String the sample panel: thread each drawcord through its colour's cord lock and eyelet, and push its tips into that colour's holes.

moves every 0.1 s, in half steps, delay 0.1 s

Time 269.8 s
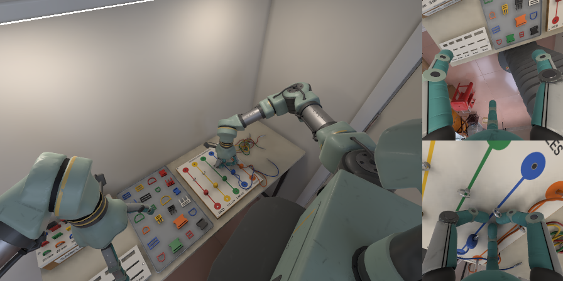C547 R513691387500600500570500571015t500484633i512509632m486508633e575599393 L447617281500600500561500579142t500582647i571459647m429459647e424562215

R499494497t500501500m501500500
R499476497i503497500
R502458495
R512452483i502496499
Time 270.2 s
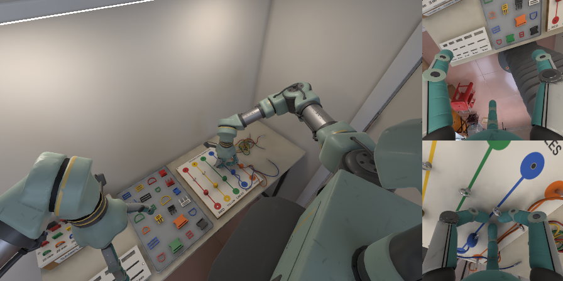C547 R513689387500600500570500572016t500485633i515510633m487508633e576599393 L447617281500600500561500579142t500582647i571459647m429459647e424562215

R527462470500502500500i501496500
R540480459i498499500
R545492452500504500500i497501500
R543498453
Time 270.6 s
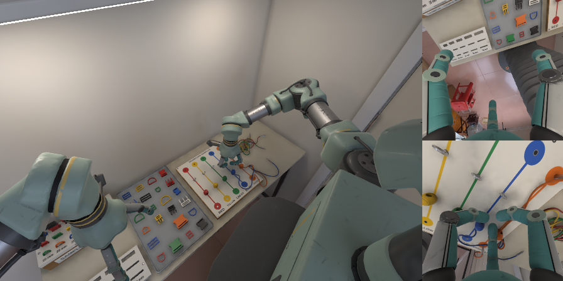C547 R517683382500600500570500571015t500485633i515506633m487508633e580595393 L447617281500600500561500579142t500582647i571459647m429459647e424562215

R535500461500504500500
R521498477
hold
hold
